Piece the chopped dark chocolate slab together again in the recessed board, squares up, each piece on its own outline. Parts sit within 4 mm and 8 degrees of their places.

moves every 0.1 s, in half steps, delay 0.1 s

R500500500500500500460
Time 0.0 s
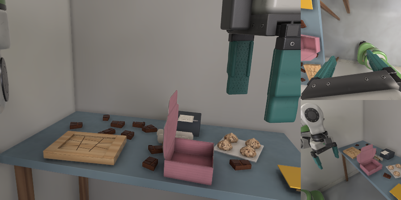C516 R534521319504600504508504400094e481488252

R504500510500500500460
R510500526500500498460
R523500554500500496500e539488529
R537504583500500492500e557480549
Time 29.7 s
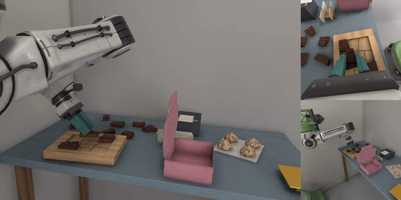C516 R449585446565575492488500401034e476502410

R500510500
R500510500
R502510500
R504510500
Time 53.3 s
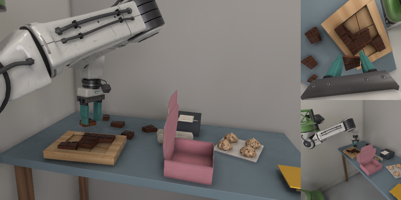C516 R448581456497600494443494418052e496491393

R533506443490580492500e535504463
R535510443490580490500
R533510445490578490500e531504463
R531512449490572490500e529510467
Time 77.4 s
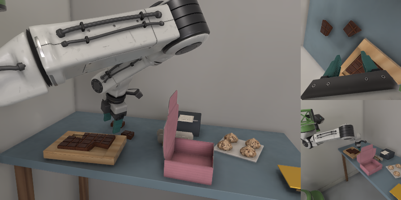C516 R468585462486591539564538434061e515495371

R549512551511456444500e487524534
R543516543507462450500e487522532
R531514531503472462500
R518508518502482476500
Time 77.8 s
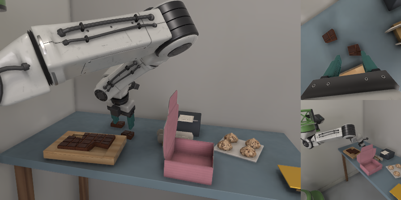C516 R478588473508588546592511462061e511498378

R508504508502490488500
R504502502502496494500
R502502502
hold
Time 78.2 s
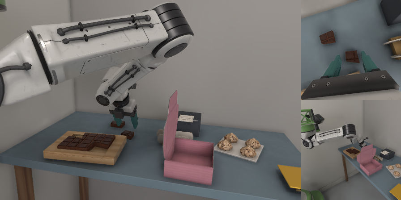C516 R480589475515586548596500471061e509498381

hold
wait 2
R500510504498500500500
R502520508
R502526510
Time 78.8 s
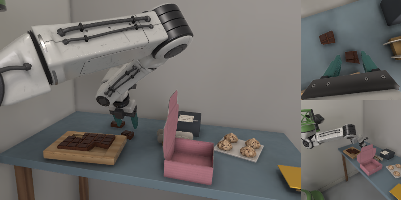C516 R481590476515586548596500471061e509499381

R502524508
R502520506
R502512504
R500506502
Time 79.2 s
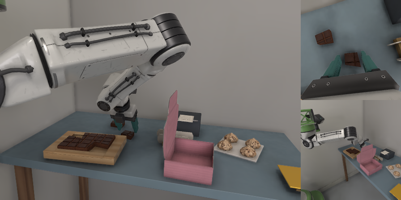C516 R481595477515587548596500471061e509503383

R500504502
hold
hold
R500498500500500500480
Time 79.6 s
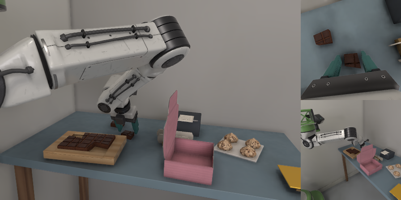C516 R481596478515587548596500471061e509504384

hold
hold
hold
hold
hold
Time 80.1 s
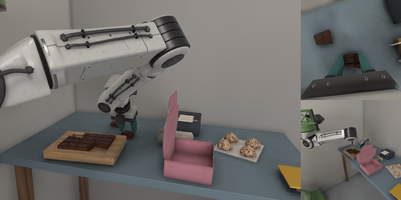C516 R481596478515587548596500471046e508504384

R500498500
R498486498500500500494
R494468498500498500500
R480444490500496500500
